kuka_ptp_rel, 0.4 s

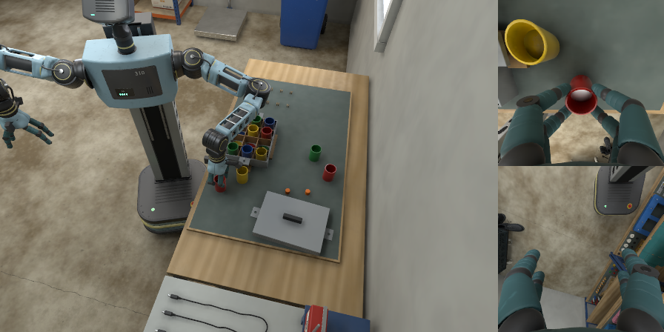R joints 49 112 -28 132 -64 96 119, 297 -370 232, 0 0 -100, 0 100 0, 112, tips 19 -66 131, 19 66 131, -19 66 131, -19 -66 131. L joints 62 62 -62 107 -102 96 20, 457 284 75, 0 0 -100, 93 -37 0, 27, tips 18 22 130, 19 -21 130, -19 -20 131, -19 21 130. Torso joints 691. Base. Camera 1207 276 1135, -60 10 -80, 15 99 1

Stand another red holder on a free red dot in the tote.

R: PTP_REL {A1 0.07, A2 0.07, A3 0.00, A4 0.08, A5 0.06, A6 -0.01, A7 0.03}
L: PTP_REL {A1 3.12, A2 7.65, A3 4.93, A4 6.56, A5 7.46, A6 5.46, A7 -0.09}
L: GRIP(11.9)
L: SET_thumb({thumb_x 0.2, thumb_y -2.4, thumb_z -0.5})
L: SET_index({index_x 0.0, index_y 1.9, index_z 0.4})
L: SET_middle({middle_x 0.0, middle_y 2.8, middle_z -0.8})
L: SET_ring({ring_x 0.0, ring_y -2.8, ring_z -0.6})
